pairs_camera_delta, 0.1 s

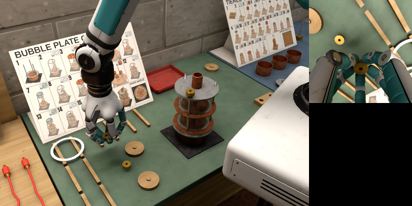R -133 90 834, 1 80 60, -51 -52 69, 21, tips 0 -18 147, 18 -6 146, 11 16 146, -11 14 146, -17 -6 146. Base. Camera 679, 0 -80 -60

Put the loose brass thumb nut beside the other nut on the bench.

position x=-1 y=+41 z=+31 rotation rx=-0.2 ry=+1.8 rz=+1.8 grip=-15 thumb thumb_x=-1 thumb_y=+8 thumb_z=-4 index index_x=-9 index_y=+3 index_z=-4 middle middle_x=-5 middle_y=-9 middle_z=-5 ring ring_x=+5 ring_y=-8 ring_z=-4 little little_x=+7 little_y=+2 little_z=-3 | base forward=+0 left=+0 turn_left=+0.0
